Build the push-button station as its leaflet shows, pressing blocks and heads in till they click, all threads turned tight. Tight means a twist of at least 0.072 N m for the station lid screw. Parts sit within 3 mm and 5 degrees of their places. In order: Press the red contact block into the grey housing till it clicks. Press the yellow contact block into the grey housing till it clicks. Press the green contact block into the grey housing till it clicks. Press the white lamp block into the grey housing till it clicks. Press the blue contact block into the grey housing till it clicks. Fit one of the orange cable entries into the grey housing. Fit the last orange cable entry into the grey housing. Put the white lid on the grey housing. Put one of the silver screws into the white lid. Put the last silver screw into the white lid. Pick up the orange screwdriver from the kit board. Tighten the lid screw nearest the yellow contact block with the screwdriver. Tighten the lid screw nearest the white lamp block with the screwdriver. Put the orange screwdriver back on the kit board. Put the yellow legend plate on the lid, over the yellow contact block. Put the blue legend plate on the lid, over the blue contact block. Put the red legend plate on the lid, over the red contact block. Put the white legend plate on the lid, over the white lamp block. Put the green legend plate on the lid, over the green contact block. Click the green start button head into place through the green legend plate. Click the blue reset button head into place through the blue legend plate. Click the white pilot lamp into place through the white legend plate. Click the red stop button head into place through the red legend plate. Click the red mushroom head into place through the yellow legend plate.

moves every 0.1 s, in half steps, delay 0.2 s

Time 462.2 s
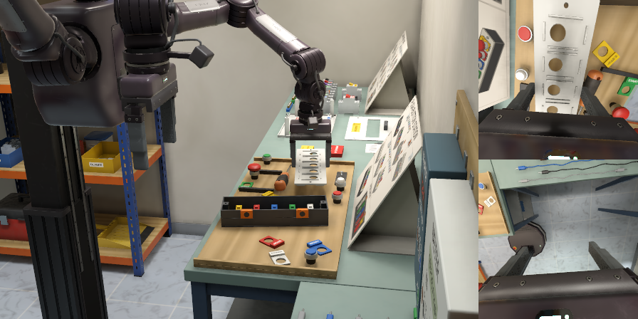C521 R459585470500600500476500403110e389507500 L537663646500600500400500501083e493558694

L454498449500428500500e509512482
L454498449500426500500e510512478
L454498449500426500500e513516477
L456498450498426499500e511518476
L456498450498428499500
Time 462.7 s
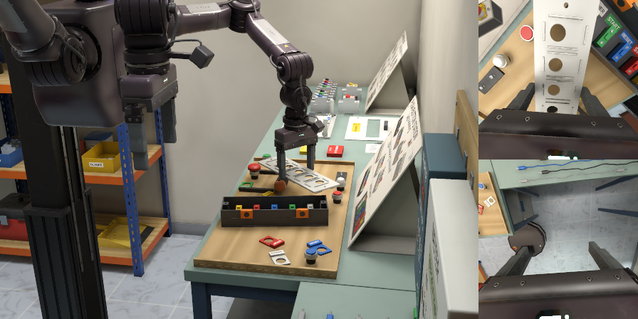C521 R459585469500600500476500403110e389507500 L525663631500600501422500438083e495562690

L456498452500428500500
L459500455500434500500
L465498463500444500500
L474498474500460500500
L484498483500474500500
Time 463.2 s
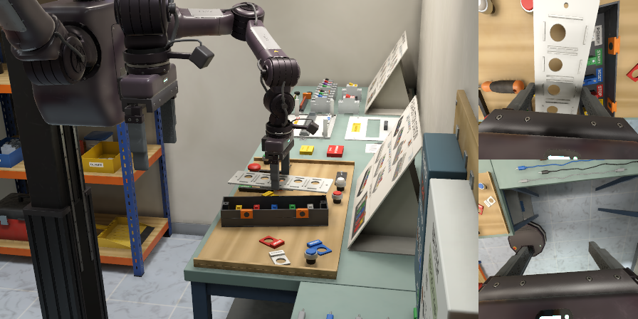C521 R459585469500600500476500403110e389506500 L514663618500600500476500403083e497567684

L490498493500486500500
hold
hold
hold
hold
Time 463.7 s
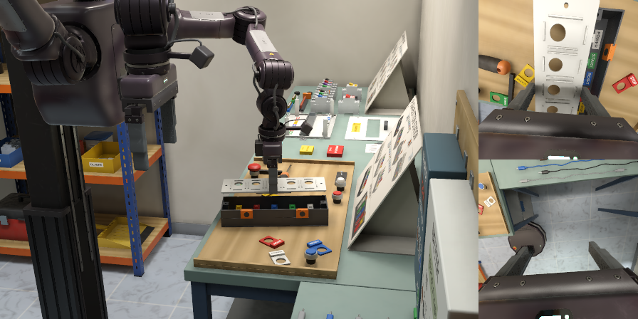C521 R459585469500600500476500403110e389506500 L511662614500600501493501400083e498568682

hold
L499498504
hold
L499500504
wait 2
L499500489498498499500
L498502477
L496506463
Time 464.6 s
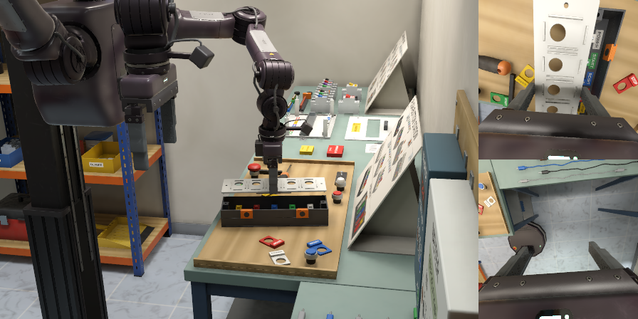C521 R459585469500600500476500403110e389506500 L511663614500600500494500400083e498569681

L496508455
L498508458
L497506466498500499500
L497508480
L500512494
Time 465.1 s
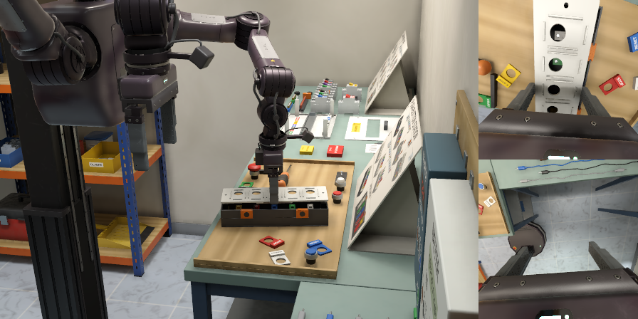C521 R459585469500600500476500403110e389506500 L510665603500600500494500400083e500571671

L499514502
L499514502
L498508501
hold
hold
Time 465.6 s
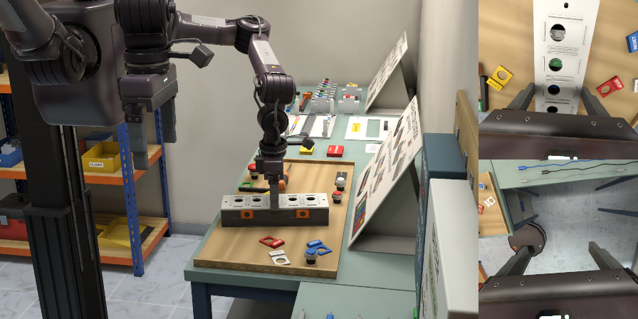C521 R459585469500600500476500403110e389506500 L510668601500600500494500400083e500573670

hold
L497502503500500500511
hold
hold
hold
hold
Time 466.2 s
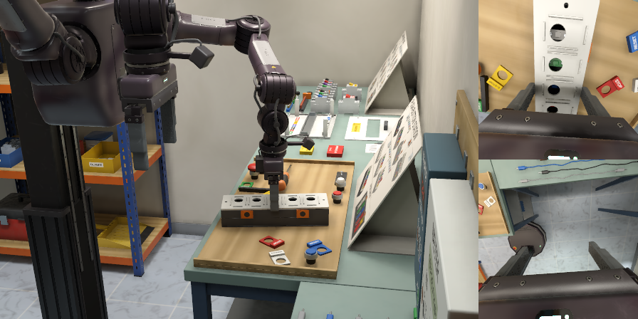C521 R459585469500600500476500403110e389506500 L510668601500600500494500400083e500573670

hold
L499496502
L499484504e502486499
L500470506498498499460e503478503
L512468518500490500460e501474511
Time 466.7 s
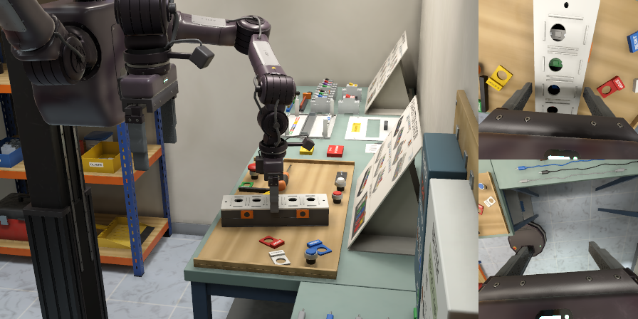C521 R459585469500600500476500403110e389506500 L510667601500600500494500400094e500572670

L522476533500478500460e499472516
L540488555500464500500e493482538
L554498574500454500460e491496547
L566502588500444500460e487502552
L574502596498436499469e486502550
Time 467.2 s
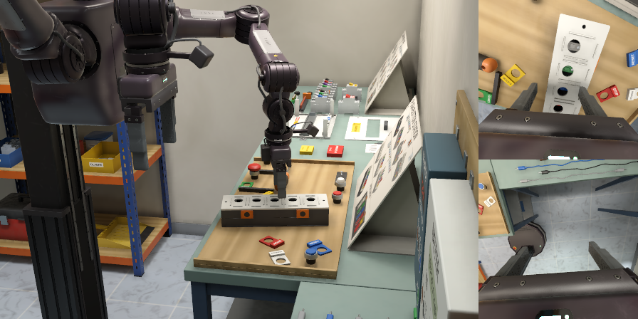C521 R459585469500600500476500403110e389506500 L519663613500600500520500402054e499566678

L578502599498434499500
L575506601500436500500
L572508598502436501500
L574506596501434498500
L576508599501436498500
